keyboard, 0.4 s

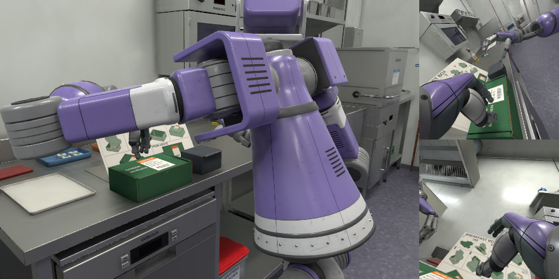R -42 254 1107, -91 37 17, -31 -91 29, 73, tips 15 3 125, 21 91 125, 4 91 125, -13 91 121. L -201 291 946, 6 98 17, -34 18 -92, 22, tips 15 -28 124, 21 -65 125, 4 -65 125, -13 -66 121. Base. Camera 1344, 0 26 97, 100 -1 0

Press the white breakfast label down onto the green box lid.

L> a13 r12 s20 z13 thumb 0 4 0 index 0 -5 0 middle 0 -5 0 ring 0 -5 0
